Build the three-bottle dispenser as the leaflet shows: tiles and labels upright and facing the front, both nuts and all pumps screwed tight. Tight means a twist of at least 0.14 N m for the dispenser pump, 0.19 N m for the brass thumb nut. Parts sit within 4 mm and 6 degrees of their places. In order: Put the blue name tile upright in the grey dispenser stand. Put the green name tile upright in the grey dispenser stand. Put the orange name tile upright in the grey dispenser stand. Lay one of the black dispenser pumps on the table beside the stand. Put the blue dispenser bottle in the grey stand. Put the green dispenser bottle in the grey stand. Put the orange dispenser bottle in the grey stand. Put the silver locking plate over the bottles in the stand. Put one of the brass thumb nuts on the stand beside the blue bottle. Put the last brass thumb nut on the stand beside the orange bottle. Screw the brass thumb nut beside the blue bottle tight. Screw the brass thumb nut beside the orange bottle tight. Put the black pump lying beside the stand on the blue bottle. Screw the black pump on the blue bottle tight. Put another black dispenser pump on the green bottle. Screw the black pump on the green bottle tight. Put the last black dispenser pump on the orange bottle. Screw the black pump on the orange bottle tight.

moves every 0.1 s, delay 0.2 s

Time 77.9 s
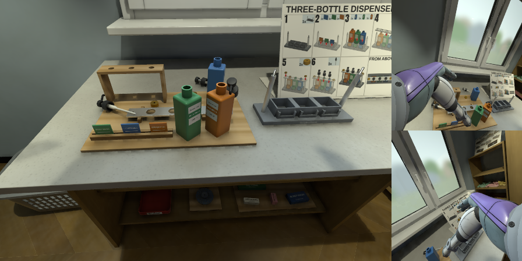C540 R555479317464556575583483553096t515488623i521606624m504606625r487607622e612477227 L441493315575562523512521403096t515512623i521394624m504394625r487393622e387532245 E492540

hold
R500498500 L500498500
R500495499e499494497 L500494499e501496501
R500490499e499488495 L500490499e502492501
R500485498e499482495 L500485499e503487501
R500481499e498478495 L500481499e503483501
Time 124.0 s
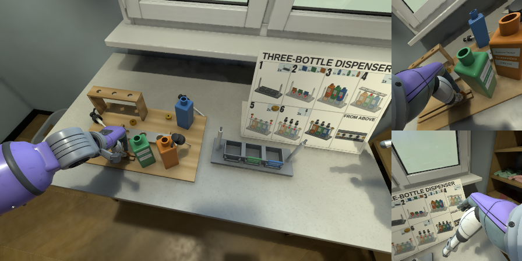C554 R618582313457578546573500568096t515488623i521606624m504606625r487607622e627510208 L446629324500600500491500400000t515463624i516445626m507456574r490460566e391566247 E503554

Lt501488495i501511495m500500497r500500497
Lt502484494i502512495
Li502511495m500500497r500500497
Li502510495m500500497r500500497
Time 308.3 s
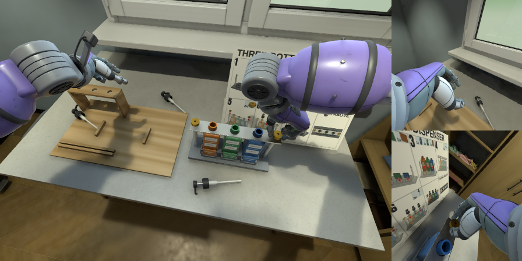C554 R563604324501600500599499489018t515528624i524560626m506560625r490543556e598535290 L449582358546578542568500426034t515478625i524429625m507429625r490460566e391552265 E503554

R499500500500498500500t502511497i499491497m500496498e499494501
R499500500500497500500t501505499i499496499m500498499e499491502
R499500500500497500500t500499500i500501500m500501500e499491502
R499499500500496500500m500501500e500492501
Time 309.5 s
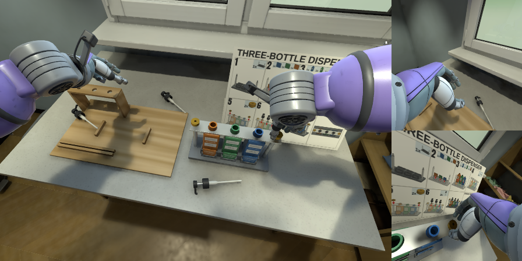C554 R562600324500600499573500568033t515522624i523571625m506570625r490541560e607525283 L449582358546578542568500426034t515478625i524429625m507429625r490460566e391551265 E503554

R501500500500445501500
R501500500500445501500
R501501500500451501500
R501499501501459501500e507489484
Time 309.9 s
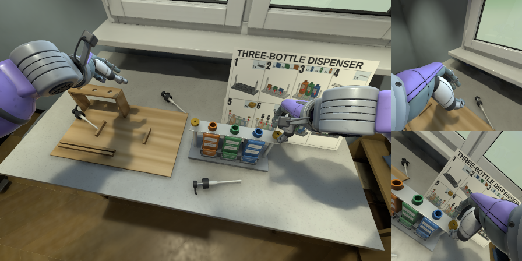C554 R562601324501600499501501600032t516523624i523570625m506570625r490540566e621524266 L449582358546578542568500426034t515478625i524429625m507429625r490460566e391552265 E503554

R501499501500464501500
R501499501500467501500
R501499502500472501500e497494504
R501500502500474501500e499505503
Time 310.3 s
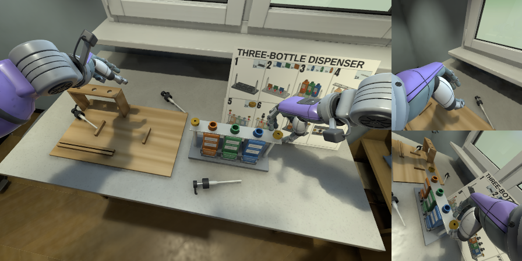C554 R562600323501600500443501582032t516523624i523570625m506570625r490540566e625519257 L449581357546578542568500426034t515478625i524429625m507429625r490460566e391551265 E503554

R500500501500473500500e500514503
R500501500500469500500e500521504
R500500500500463500500e497523509
R500499500500458501500
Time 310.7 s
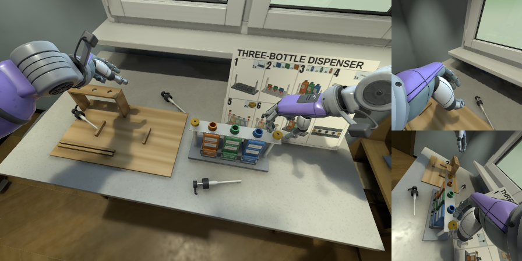C554 R562600324501600500416501554032t516523624i523570625m506570625r490540566e624520259 L449582357546578542568500426034t515478625i524429625m507429625r490460566e391551265 E503554

R499500500500451501500
R499500500500446500500
R499500500500444500500e471505542
R500500500500444499500
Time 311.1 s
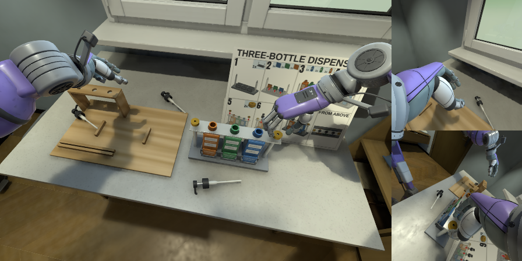C554 R562600324500600500400500492032t516523624i523570625m506570625r490540566e620528266 L449582358546578542568500426034t515478625i524429625m507429625r490460566e391552265 E503554

R500501500500444499500e465500538
R500501500500442499500
R501500501501442498500e465493531
R501501501501444498500
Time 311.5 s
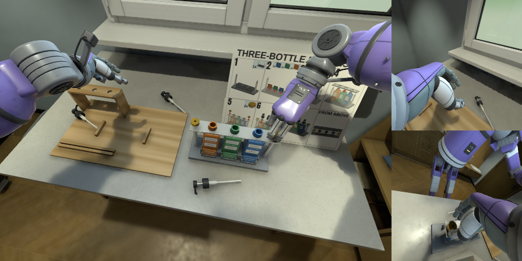C554 R562600324499600500438499421032t516523624i523570625m506570625r490540566e608531282 L449582358546578542568500426034t515478625i524429625m507429625r490460566e391552265 E503554

R501500501501444498500e474491519
R501500500500446498500
R501503500500453498500
R501507501501464499500e490496506
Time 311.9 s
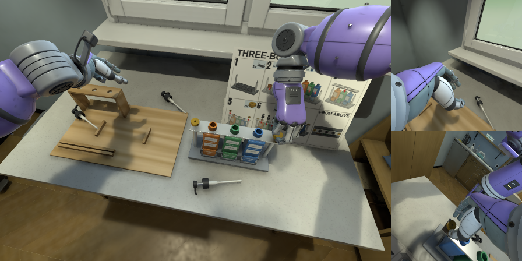C554 R562600324499600500515500401032t516523624i523570625m506570625r490540566e595528292 L449582358546578542568500426034t515478625i524429625m507429625r490460566e391552265 E503554

R501509501501480499500
R501507501
R501505500500499499500
hold
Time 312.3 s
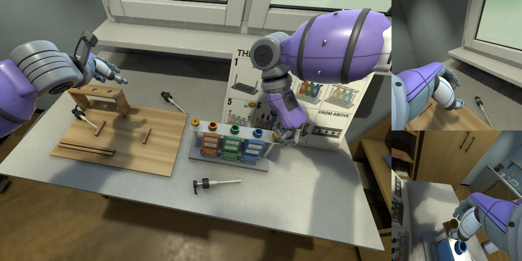C554 R562603324500600500555500417032t516523624i523570625m506570625r490540566e591527295 L449582358546578542568500426034t515478625i524429625m507429625r490460566e391552265 E503554

hold
Rt499502500i500497500m500497500
Rt499504500i500495500m500495500
Rt500504500i500495500m500495500
Rt500504500i500495500m500495500
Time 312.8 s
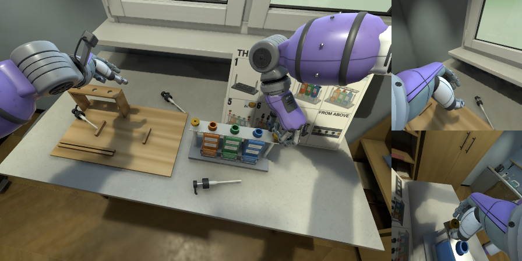C554 R562604324500600500555500417030t515524624i523569625m506569625r490540566e591527295 L449582358546578542568500426034t515478625i524429625m507429625r490460566e391552265 E503554

Rt500504500i500495500m500495500
Rt500499500i500495500m500495500
Ri500499500m500495500
Rt500505499i500498499m500498499
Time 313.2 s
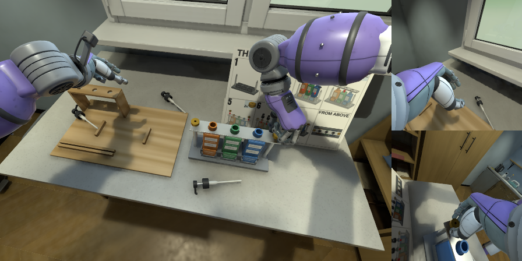C554 R562604324500600500555500417021t515527625i524563626m506562626r490540566e591527295 L449582358546578542568500426034t515478625i524429625m507429625r490460566e391552265 E503554

Rt501512498i500496499m500497498r500500498
Rt501514497i499494498m499495497r500500497
R500500500500502500500t501510498
R500500500500513500500t501510498i499493498m500494498r500500497
R500500500500526500500m500494498r500500497
R500500500500540500500i499494498e509506495
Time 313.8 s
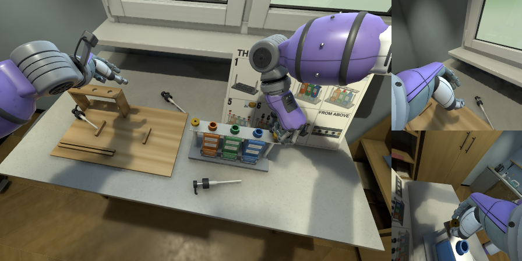C554 R562604324500600500555500416018t514528624i524562625m506561625r490540563e591527295 L449582358546578542568500426034t515478625i524429625m507429625r490460566e391552265 E503554

R500500500500551500500r500500497
R500500500500555501500t502512497e521505486
R500500500500555501500t502513496i499494498r500501497
R500500500500555500500t502515496i499493498m500493497
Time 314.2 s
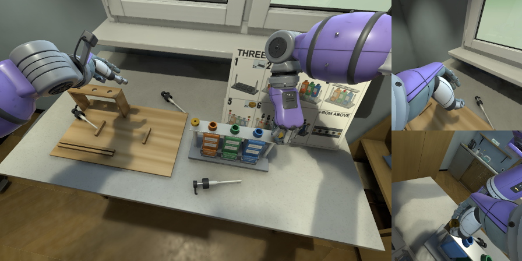C554 R562603324501600500503500400018t514528625i524561625m506561625r490540560e595530293 L449582357546578542568500426034t515478625i524429625m507429625r490460566e391551265 E503554

R501500500500556500500i499492498e535500469
R501500499500555501500r500501499
R501500499500556501500t503515496e535495461
R501500499500556500500r500501499
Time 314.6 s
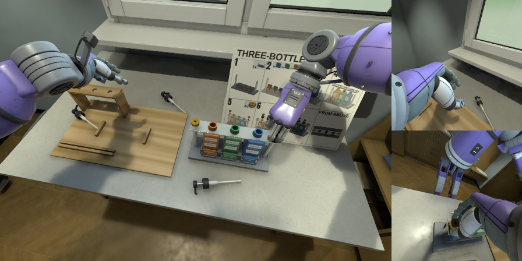C554 R562604324501600500429500430018t514528624i524561625m506561625r490541557e607531283 L449582358546578542568500426034t515478625i524429625m507429625r490460566e391552265 E503554

R501500499500556500500
R501500499501549501500e521491465
R501500498501543501500
R500500498501539500500
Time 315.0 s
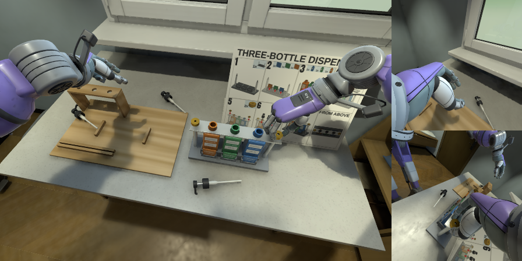C554 R562603324501600499400501504018t514528624i524561626m507561625r490543556e620529267 L449581357546578542568500426034t515478625i524429625m507429625r490460566e391551265 E503554

R500501498500535500500
R499500498500532500500e505501488
R499501498500530500500e505510488
R499501498500531500500
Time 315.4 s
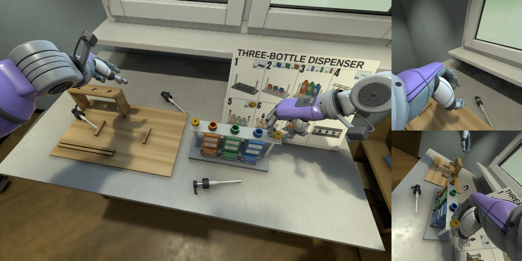C554 R563604324500600500420500559018t514529624i524562626m507562626r490543556e624525259 L449582358546578542568500426034t515478625i524429625m507429625r490460566e391551265 E503554

R499501498500534499500t505514496i498492497
R499501498501536499500
R499501498501540499500
R499500498500547499500
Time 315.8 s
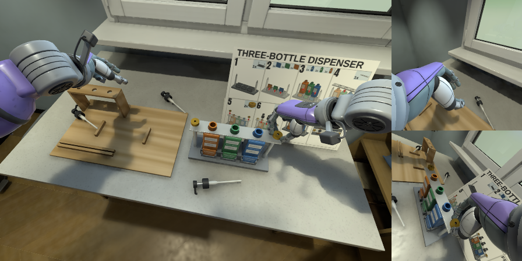C554 R562604324499600499455501589018t514529624i524562626m507562626r490543556e626529255 L449582358546578542568500426034t515478625i524429625m507429625r490460566e391551265 E503554

R498500499500553499500
R498500499501555499500e474513543
R498500499501557499500
R498500500500557499500e465514544
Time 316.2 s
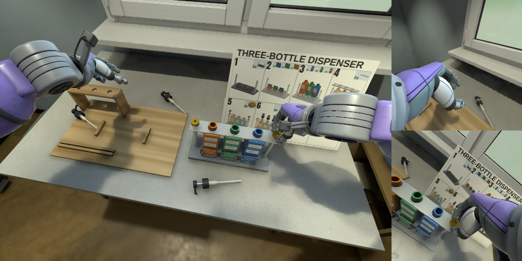C554 R563604324499600500520501598018t516529624i524562625m507561625r490543556e621534264 L449582358546578542568500426034t515478625i524429625m507429625r490460566e391552265 E503554

R498500500499556499500
R498500500499555499500t501514496i498491497e465505534
R498500500499552499500e468490531
R498500500499541499500e475482524
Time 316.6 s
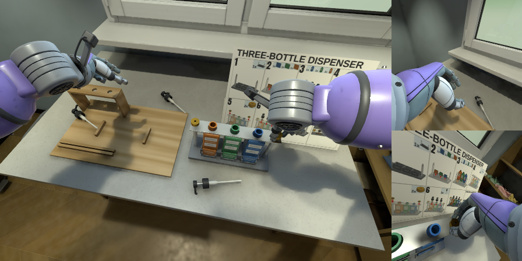C554 R563604324499600501586501551018t516529624i524562625m507561625r490543556e608540280 L449582358546578542568500426034t515478625i524429625m507429625r490460566e391552265 E503554

R499500500500528499500e483484516
R499499500500512499500
hold
Rt501510498i499493498m500496499
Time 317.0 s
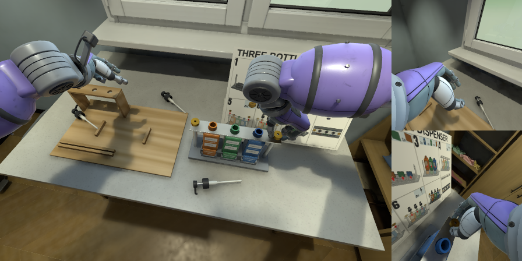C554 R562604324500600501600500491018t515529624i523562625m507561625r490543556e598535290 L449582358546578542568500426034t515478625i524429625m507429625r490460566e391552265 E503554

R499500500500500500500
hold
Rm499495498
Rt501505499i499496499m500497499
R500500500500498500500t500501500i500499500m500499500e499495501
Rt500499500i500501500m500501500e498492502
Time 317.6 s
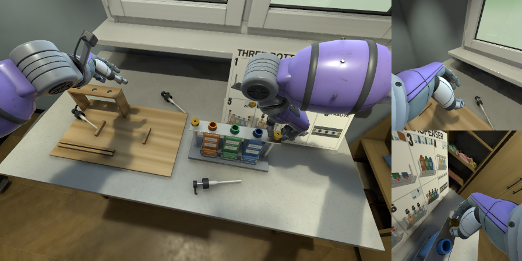C554 R562604324500600501599500488018t515529624i524563626m506561626r490543556e597535291 L449582358546578542568500426034t515478625i524429625m507429625r490460566e391551265 E503554

R499500500500498500500t500498500i500502500m500502500
R500497501500493500500t500498500i500502500m500503500e501492500
R500492501499484500500t500497500i500502500m500503500
R501490501499472500500t500495499i500506499m500508499r500499503
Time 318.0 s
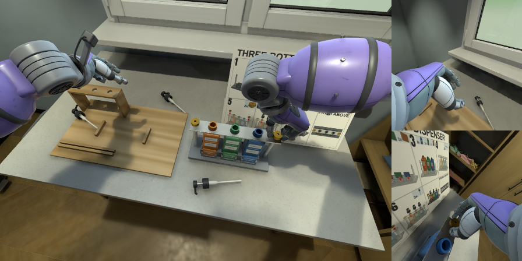C554 R562604324500600501600500492022t515527625i524565626m506564626r490543556e597533291 L449582358546578542568500426034t515478625i524429625m507429625r490460566e391552265 E503554

R501493500499457500500t500497500i500505500m500506500r500498506e520485485
R501496500500448500500i500503500m500504500r500498508
R500499500500444501500
R500500500500445501500r500500504
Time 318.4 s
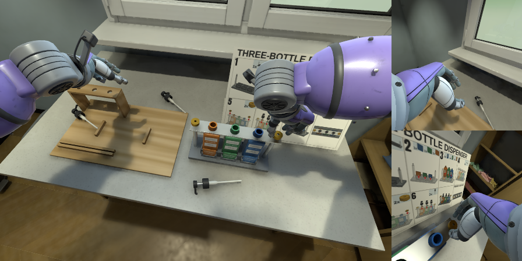C554 R562600324500600499591500541033t515523624i524570626m506571626r490541560e602527288 L449582358546578542568500426034t515478625i524429625m507429625r490460566e391551265 E503554

R500500499500444501500r500500502
R500500499501443501500e533495452
R501500500501444501500r500500501
R501500500500448501500
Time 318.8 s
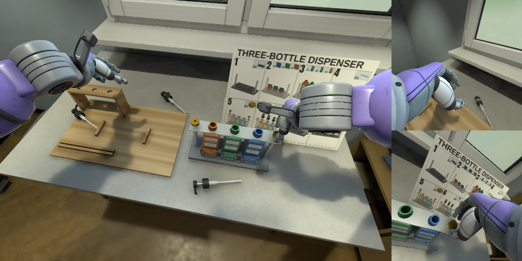C554 R562600324500600499532501595033t515523625i524570626m506571626r490540565e616525273 L449582358546578542568500426034t515478625i524429625m507429625r490460566e391551265 E503554

R501500500500456501500e510492478
R501499501500461502500
R501499501500466502500
R501499502500469501500
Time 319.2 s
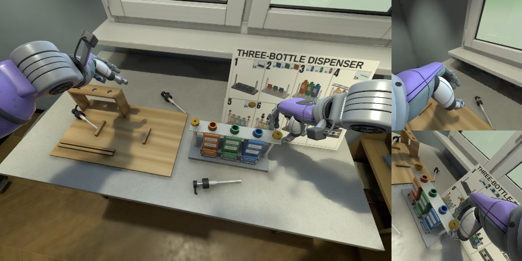C554 R562601324501600499462501592033t515523625i524570626m506571626r490540566e624522259 L449582358546578542568500426034t515478625i524429625m507429625r490460566e391551265 E503554

R501500502500473500500e498498504
R501500502501474500500e500511502
R501501500500472500500e500519503
R500500500500466500500e498523507
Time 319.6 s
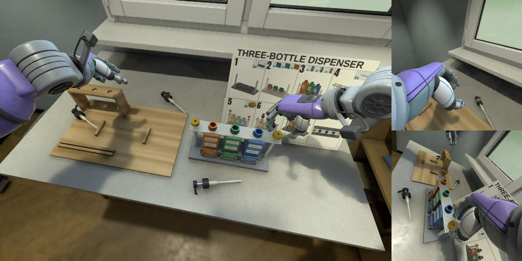C554 R562600324501600499426501567033t515523625i524570626m506571626r490540566e624518259 L449582358546578542568500426034t515478625i524429625m507429625r490460566e391551265 E503554

R499500500500460501500
R499500500500456501500
R499499500500450501500
R499500500500446500500
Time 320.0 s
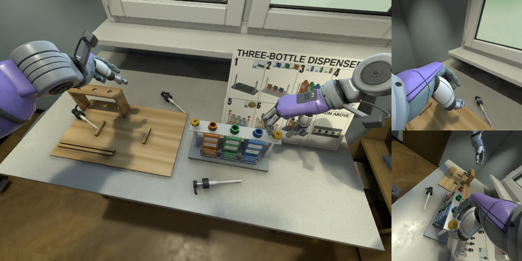C554 R562600324500600500402500521033t515523625i524570626m506571626r490540566e623526262 L449582358546578542568500426034t515478625i524429625m507429625r490460566e391552265 E503554

R499500501500443500500
R500500501500443500500e466502540
R500500500500443499500
R500500500501444499500e465495533
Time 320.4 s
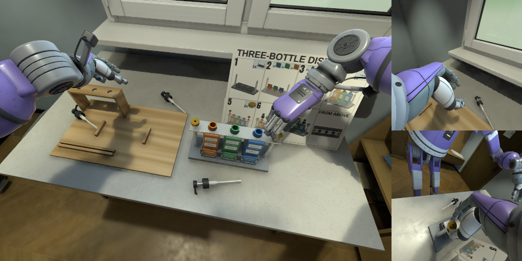C554 R562600324499600500416499446033t515523625i524570626m506571626r490540566e613531276 L449582358546578542568500426034t515478625i524429625m507429625r490460566e391552265 E503554

R501501500501444498500
R501500501501443498500e470493523
R501500501500443498500
R501501501500448498500e482492511
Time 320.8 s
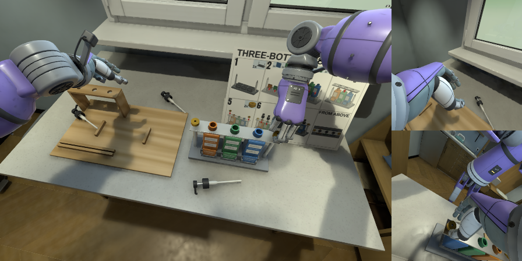C554 R562600324498600500483500401033t515523625i524570626m506571626r490540566e599530290 L449582358546578542568500426034t515478625i524429625m507429625r490460566e391552265 E503554

R502506500501458499500
R501508501501471499500
R501508500500487499500
R500505501500496499500
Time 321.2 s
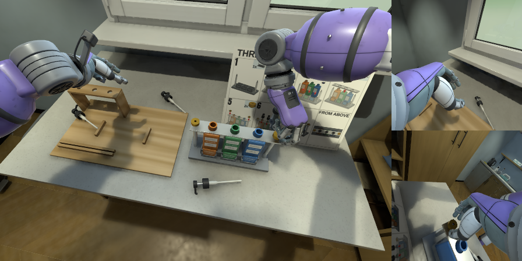C554 R562602324499600499549500413033t515523625i524570626m506571626r490540566e592527295 L449582358546578542568500426034t515478625i524429625m507429625r490460566e391552265 E503554

R501503500
R500501500
hold
hold
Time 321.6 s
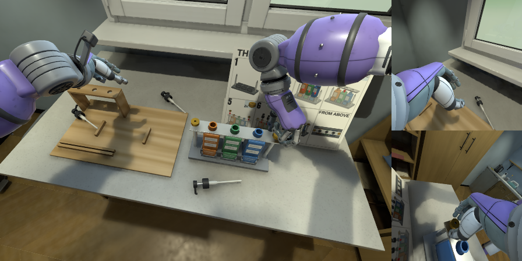C554 R562604324500600499555499417033t515523625i524570626m506571626r490540566e591528295 L449582358546578542568500426034t515478625i524429625m507429625r490460566e391552265 E503554

Rt500506500i500494500m500494500
hold
Rt500506500i500494500m500494500
Rt500505500i500494500m500494500
Rt500500499i500494500m500494500
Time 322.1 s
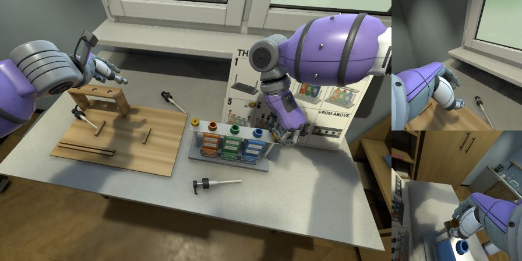C554 R562604324500600499555499417023t515527625i524565626m506566626r490540566e591528295 L449582358546578542568500426034t515478625i524429625m507429625r490460566e391552265 E503554

Ri500499499m500497499
Rt500508498i499496498m500497498r500500499
Rt501515497i499495498m500496498r500500497
Rt501518496i499492498m499494497
Rm499493497r500500497
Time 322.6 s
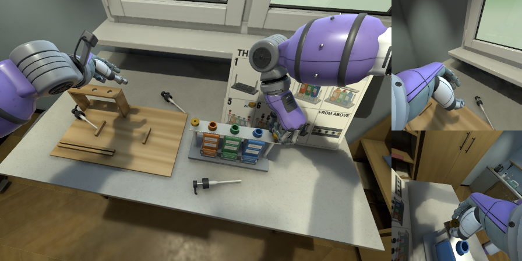C554 R562604324500600499555499417019t515528624i524562625m507562626r490540566e591528295 L449582358546578542568500426034t515478625i524429625m507429625r490460566e391552265 E503554

R501500500500506500500r500500497e500497500
R501500500500517500500
R500500500500532500500r500500497
R500500500500545501500
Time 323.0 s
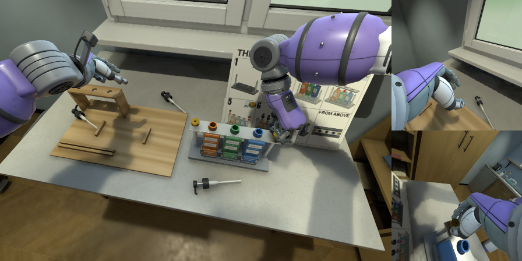C554 R562604324500600500550499413018t514529625i524562626m506562625r490540561e591528295 L449582358546578542568500426034t515478625i524429625m507429625r490460566e391551265 E503554

R500500500500552501500t503515496r500501497e518505488
R500500500500556500500
R500500499500556500500
R500500499500557501500r500501498e534501472
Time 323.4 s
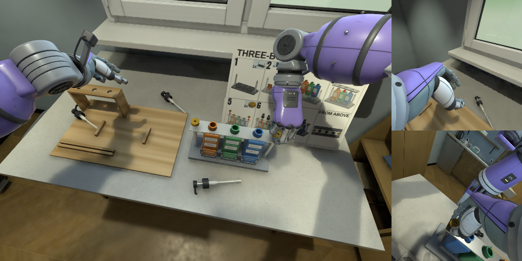C554 R562604324500600500486500401018t514529625i524562626m506563626r490541558e595531292 L449582358546578542568500426034t515478625i524429625m507429625r490460566e391552265 E503554

R500500499500556501500
R500500500500555501500
R500500500500555500500e533495460
R500500499501557500500
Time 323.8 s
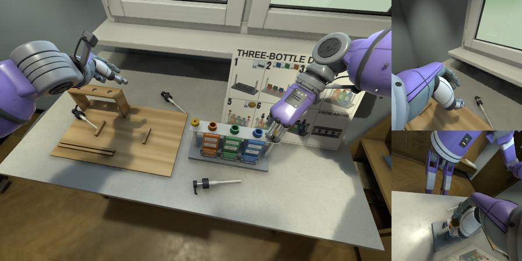C554 R562604324500600500417500444018t515529625i524561626m506562625r490542556e608531282 L449582358546578542568500426034t515478625i524429625m507429625r490460566e391552265 E503554

R500500499501552501500
R500500499501545501500e517491470
R500500500501541500500
R500500500501536500500
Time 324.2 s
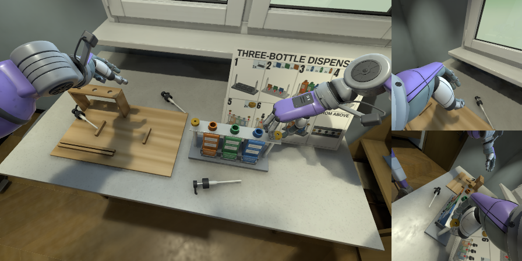C554 R563604324500600500402500520017t515530625i524562626m506563625r490542556e621530266 L449582358546578542568500426034t515478625i524429625m507429625r490460566e391552265 E503554

R500500499500533501500
R499500499500531501500e505505488
R499501499500531500500e505514488
R500500499500533500500
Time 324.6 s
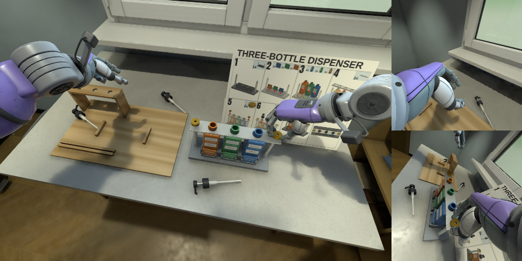C554 R563604324500600501425500566017t515530625i525562626m506563625r490542556e625526258 L449582358546578542568500426034t515478625i524429625m507429625r490460566e391552265 E503554

R500500499500535500500
R500501500500537500500
R499501500500544500500t504515496i498492498m500492497r500501500
R500500500500553500500
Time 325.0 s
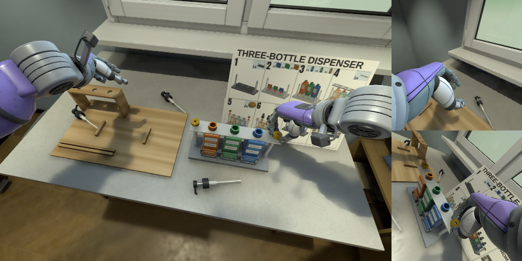C554 R562604324500600501464499593017t514530624i524562626m506563626r490542556e626531255 L449582358546578542568500426034t515478625i524429625m507429625r490460566e391552265 E503554

R500500500500557500500e477514541
R499501500500558500500
R499500500500556499500e466513546
R500500500499556499500
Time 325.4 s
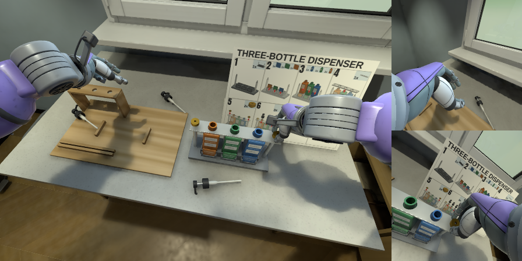C554 R562604324499600501539499592017t515530625i524562626m506562625r490543556e620536265 L449582358546578542568500426034t515478625i524429625m507429625r490460566e391551265 E503554

R500501500498557499500e463508538
R499501499498556499500e464494536
R499500499499549499500e470483530
R499500499499537499500e477482521
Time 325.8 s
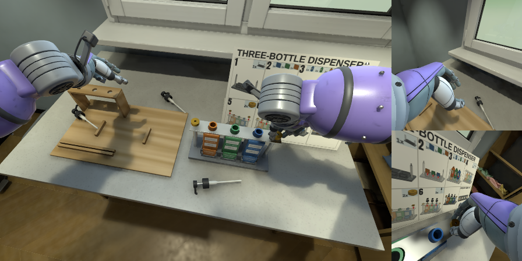C554 R562604325499600501594500534017t515529625i524561626m506562625r490543556e607541282 L449582358546578542568500426034t515478625i524429625m507429625r490460566e391552265 E503554

R499500500499522500500
R500500500498509500500e494494505
hold
hold
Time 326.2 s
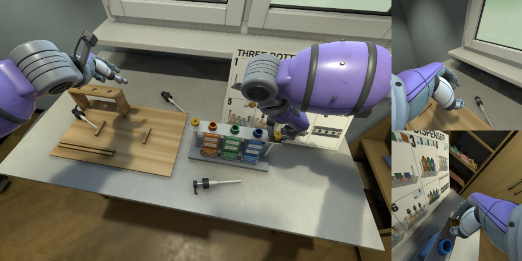C554 R562604324500600501599500489017t515530625i524561626m506562625r490543556e598535291 L449582358546578542568500426034t515478625i524429625m507429625r490460566e391551265 E503554

R499500500500499500500t502513496i498494497m500494497
R499500500500498500500t501506499i499497499m500497499e499494501
R500500500500498500500t500499500i501500500m500501500e498491502
R500499499500496500500t500498500i500501500e500491501
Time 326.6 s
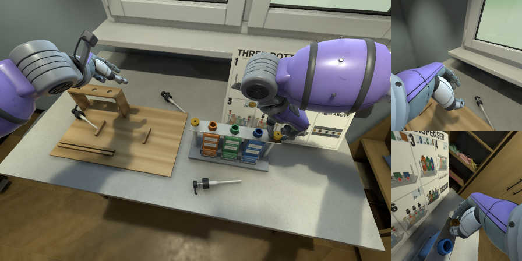C554 R562604324500600500599500490017t516530625i524562626m506563625r490543556e597534291 L449582358546578542568500426034t515478625i524429625m507429625r490460566e391552265 E503554

R500494499500488500500t500498500i500501500m500502500e505491497
R500490499499477500500t500498500i499502500m500502500e510488493
R500491499499462501500t500496500i500504500m500504500e518485487
R500496499500450501500t500495500i500507500m500506500r500498504e525486480
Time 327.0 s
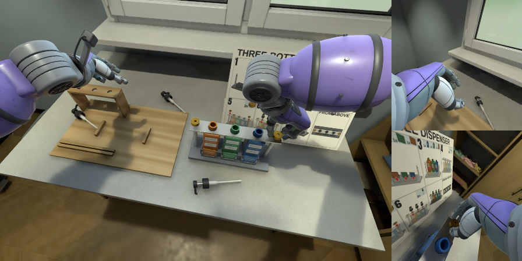C554 R562602324501600500600499503022t516527625i524564626m506565626r490543556e597531291 L449582358546578542568500426034t515478625i524429625m507429625r490460566e391552265 E503554

R501498500500445500500t500497500r500497506e532493471
R501498500500444500500m500502500r500497507
R500500500500443501500r500499506e537494457
R500500500500444501500
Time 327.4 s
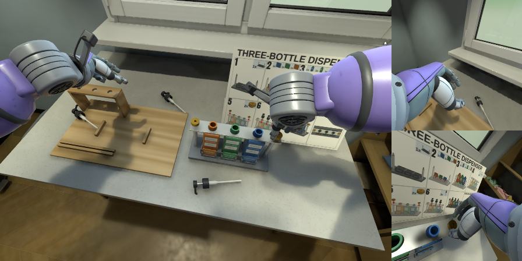C554 R562601324500600499573500569032t515523625i524570626m506571626r490541561e607525283 L449582358546578542568500426034t515478625i524429625m507429625r490460566e391552265 E503554

R500500500500443501500
R501500500501445501500r500500501e522496459
R501500500500452501500
R500499500500461501500
